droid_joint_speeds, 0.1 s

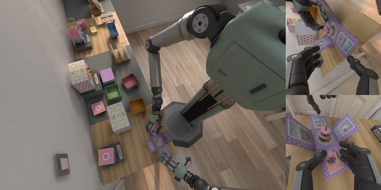R joints 16 44 -79 95 8 -12 105, 415 -60 25, 52 60 -61, 85 -43 30, 33, tips 0 -27 145, 23 25 147, 0 25 147, -23 25 147. L joints 23 47 -65 82 -25 18 25, 460 123 54, 24 -81 -54, -15 52 -84, 73, tips 0 46 145, 23 -44 146, 0 -44 146, -23 -44 147. Torso joints 923. Base. Camera 545 -3 1003, -22 -32 -92, -81 58 -1

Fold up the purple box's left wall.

[0.00, 0.00, 0.00, 0.00, 0.00, 0.00, 0.00, 0.72, 0.000, 0.000, 0.000, 0.000, 0.000, 0.000, 0.000, 0.000, 0.000, 0.000, 0.000, 0.000, 0.01, -0.09, -0.02, -0.09, 0.01, 0.00, -0.03, 0.42, 0.000, 0.000, 0.000, 0.000, 0.000, 0.000, 0.000, 0.000, 0.000, 0.000, 0.000, 0.000, 0.000, 0.000, 0.000, 0.00]
